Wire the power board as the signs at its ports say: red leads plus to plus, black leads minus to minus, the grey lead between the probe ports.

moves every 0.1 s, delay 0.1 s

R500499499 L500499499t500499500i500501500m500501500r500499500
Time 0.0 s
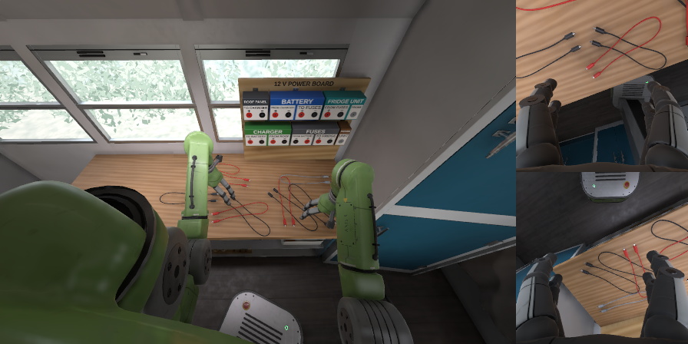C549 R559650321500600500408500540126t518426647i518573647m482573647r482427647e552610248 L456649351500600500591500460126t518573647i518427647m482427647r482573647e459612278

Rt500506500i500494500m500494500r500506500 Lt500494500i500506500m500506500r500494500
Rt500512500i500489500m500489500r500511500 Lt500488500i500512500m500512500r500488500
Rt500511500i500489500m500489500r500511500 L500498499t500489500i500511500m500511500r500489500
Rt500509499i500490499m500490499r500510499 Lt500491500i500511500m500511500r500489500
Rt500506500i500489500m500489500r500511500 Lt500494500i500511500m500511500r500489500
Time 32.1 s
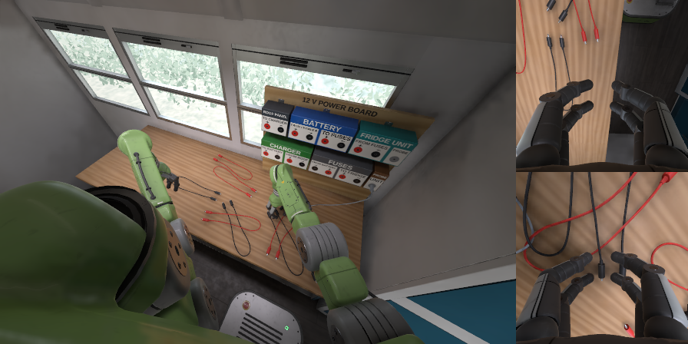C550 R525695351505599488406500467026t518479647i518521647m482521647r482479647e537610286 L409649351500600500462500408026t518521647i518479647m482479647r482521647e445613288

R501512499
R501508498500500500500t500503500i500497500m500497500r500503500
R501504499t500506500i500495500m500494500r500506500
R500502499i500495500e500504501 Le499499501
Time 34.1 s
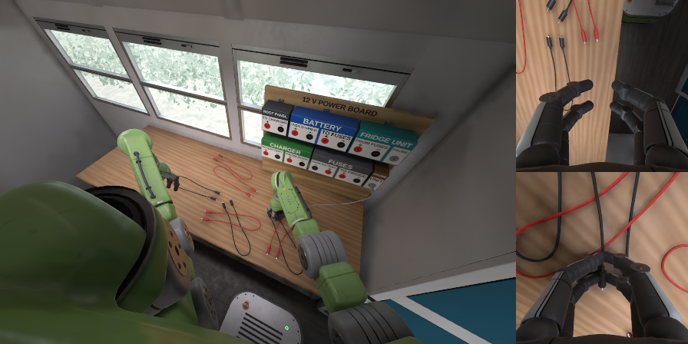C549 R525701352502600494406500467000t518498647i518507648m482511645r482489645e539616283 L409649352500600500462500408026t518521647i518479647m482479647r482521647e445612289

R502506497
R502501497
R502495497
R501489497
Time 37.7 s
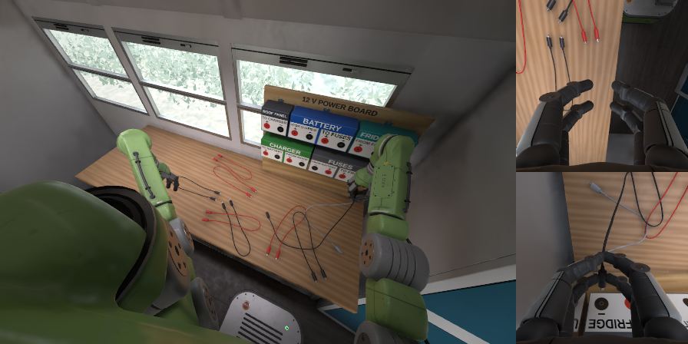C550 R598650348501600502407500537000t518498647i518507648m482511645r482489645e571603275 L409649351500600500462500408026t518521647i518479647m482479647r482521647e445612288

R501500500
R501500500
hold
hold
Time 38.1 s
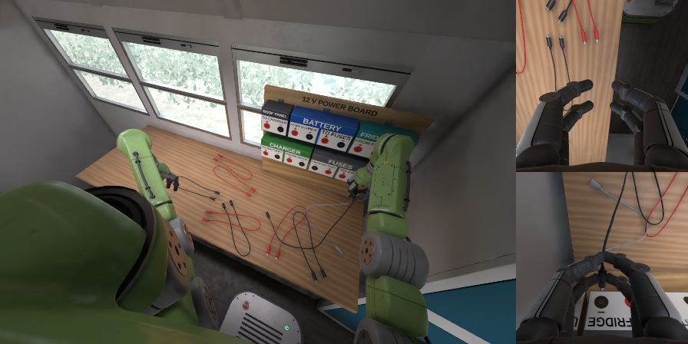C550 R598650349501600503407500537000t518498647i518507648m482511645r482489645e571603276 L409649351500600500462500408026t518521647i518479647m482479647r482521647e445612288

hold
hold
R502500503
R504502507501500500500
R506502510
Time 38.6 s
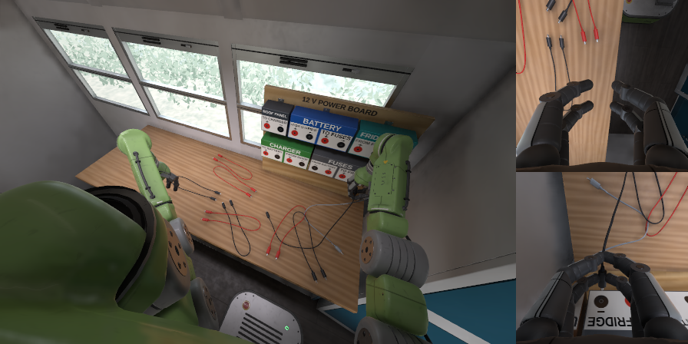C549 R599650350501600503407500537000t518498647i518507648m482511645r482489645e571602278 L409649351500600500462500408026t518521647i518479647m482479647r482521647e445612288

R506503509e504492508
R506501509
R505500509
R504499507
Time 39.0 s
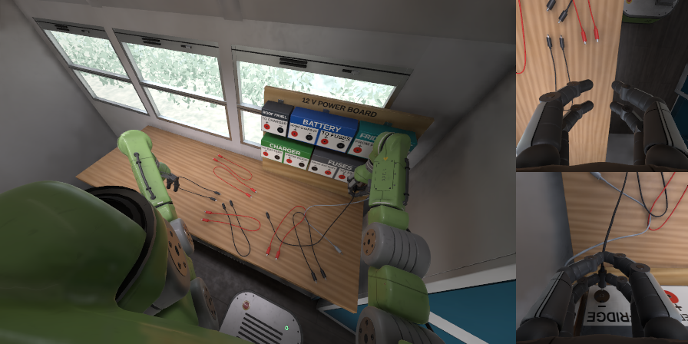C550 R601652355501600503407500537000t518498647i518507648m482511645r482489645e573600281 L409650351500600500462500408026t518521647i518479647m482479647r482521647e445613288

R503499505
R503499504
R502499503
R502496502
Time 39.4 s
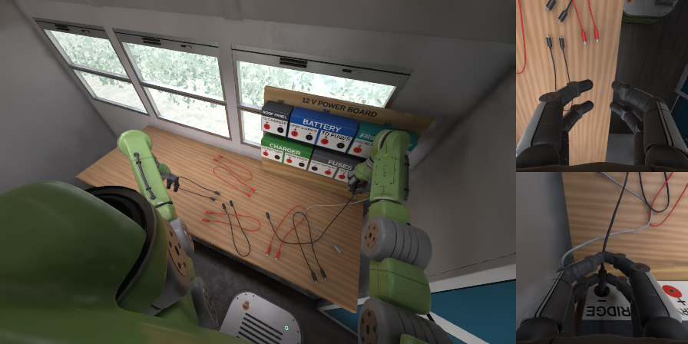C549 R602652357501600503407500537000t518498647i518507648m482511645r482489645e574599284 L409649351500600500462500408026t518521647i518479647m482479647r482521647e445613288

R501495501
R502495501
hold
R502498503
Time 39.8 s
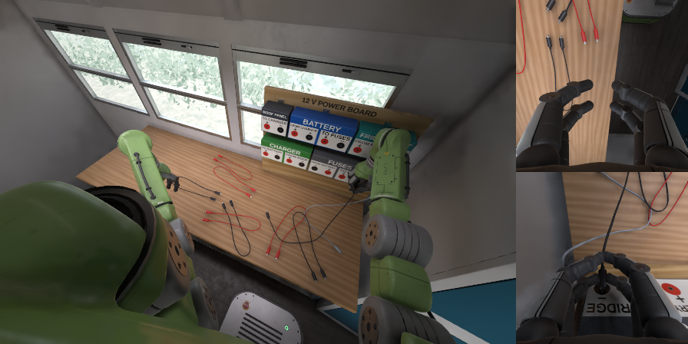C549 R602651357501600503407500537000t518498647i518507648m482511645r482489645e574598284 L409649352500600500462500408026t518521647i518479647m482479647r482521647e445613288

R503499504
R503498506
R504497507
R505498509502500499500
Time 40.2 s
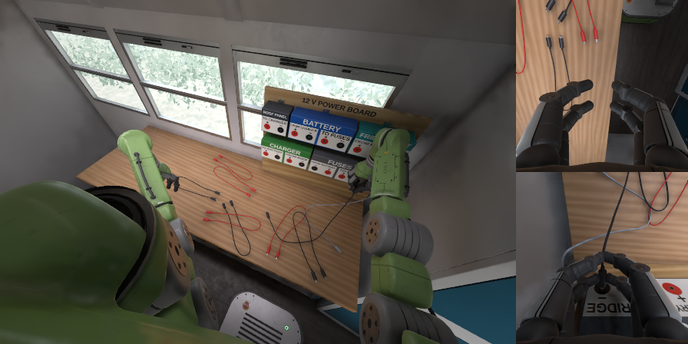C549 R603651360501600503407500537000t518498647i518507648m482511645r482489645e576597288 L410649353500600501462500408026t518521647i518479647m482479647r482521647e446613290

R505498510
R505499509
hold
hold
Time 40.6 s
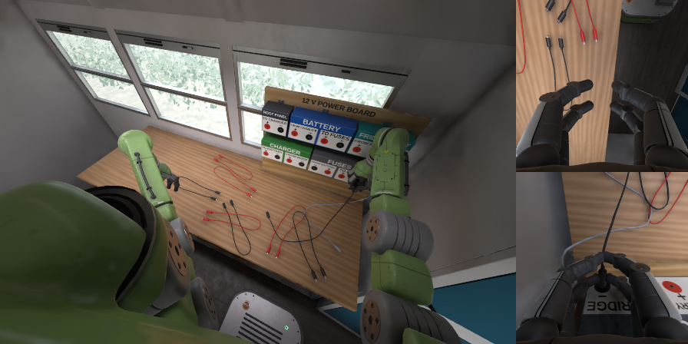C549 R604652361501600503407500537000t518498647i518507648m482511645r482489645e576597289 L410649353500600501462501408026t518521647i518479647m482479647r482521647e446613291

R504499507
hold
R503498506500500499500
hold
hold
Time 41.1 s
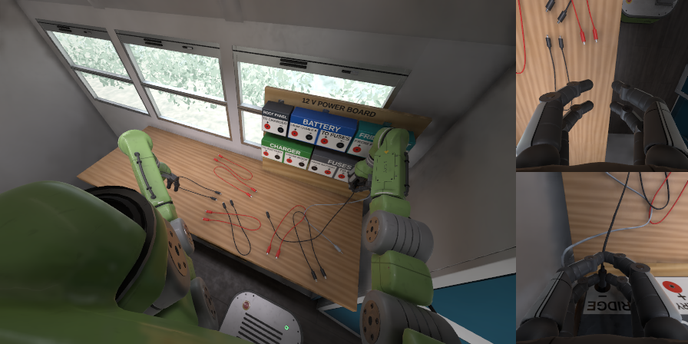C549 R604651361501600503407500537000t518498647i518507648m482511646r482490645e576597289 L410649353500600501462501408026t518521647i518479647m482479647r482521647e446613291

hold
hold
hold
R503499507501500500500
R504500508
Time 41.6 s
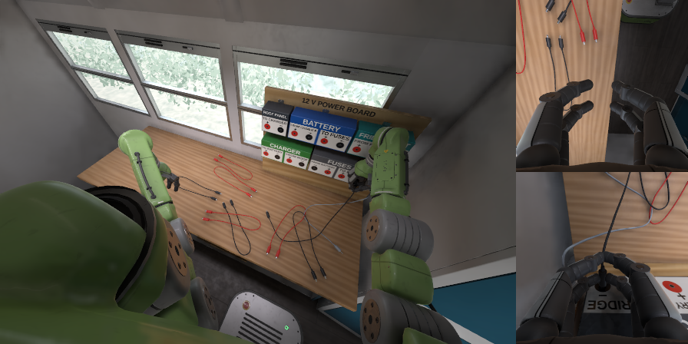C549 R604651361501600503407500537000t518498647i518507648m482511646r482490645e576597289 L410649353500600501462501408026t518521647i518479647m482479647r482521647e446613291

R505500510502500499500
hold
hold
R503500507
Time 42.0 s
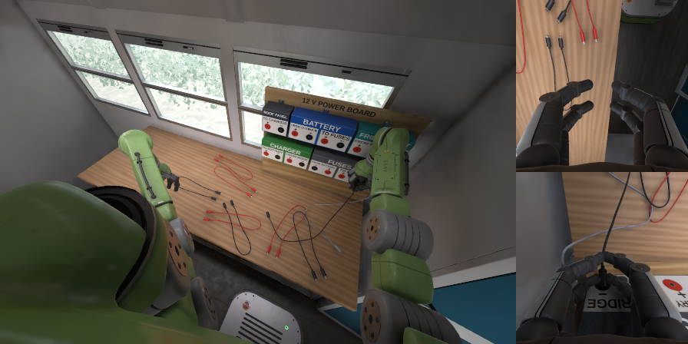C549 R604651362502600504407500537000t518498647i518507648m482511646r482490645e576597289 L410649353500600501462501408026t518521647i518479647m482479647r482521647e446613291

R503499506500500500500
R502499505
hold
R502503504t500540465i500447445m500452456r500549455
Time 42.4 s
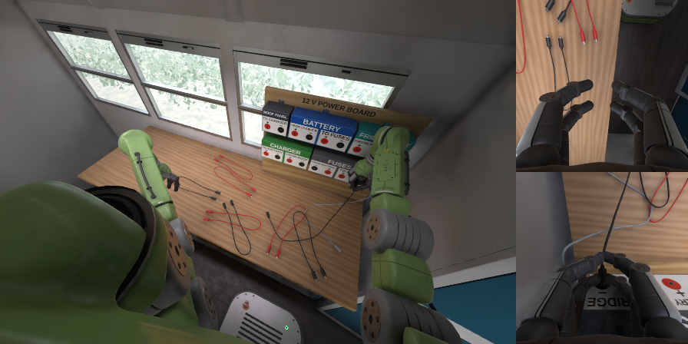C549 R604650361501600504407500538000t518498647i518507648m482509645r482491645e576597288 L410649353500600501462500408026t518521647i518479647m482479647r482521647e446613290

R502503504500499500500
hold
hold
R502502502t500539466i500447446r500548456
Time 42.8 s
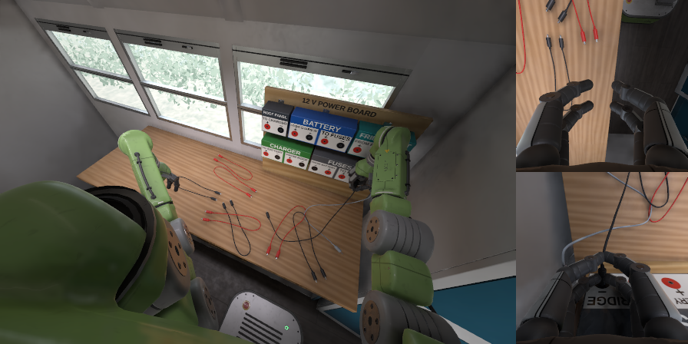C549 R604650360502600504407500537000t518499646i518507648m482509645r482491645e575597288 L409649352500600500462500408026t518521647i518479647m482479647r482521647e445613290

R501502500t500528478i500457463m500461471r500539470
R500501499t500502495i500485489m500487493r500513493
R500500499t500482500i500510498m500509501r500491501
R499495496t500482502i500514500m500513502r500487502
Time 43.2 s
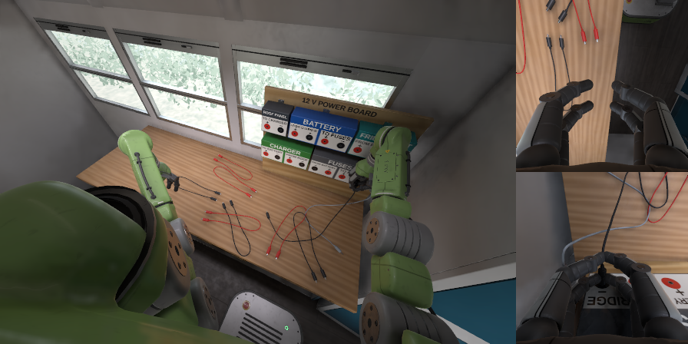C549 R603650359502600504407500537000t518496645i518507646m482509645r482490645e575597285 L409650352500600500462500408026t518521647i518479647m482479647r482521647e445613288

R497490491500499500500t500486502m500515503r500486502
R491486478500493500500m500508501r500492501
R484487464500485500500m500502500r500498500
R479493455499475499500m500499500r500501500
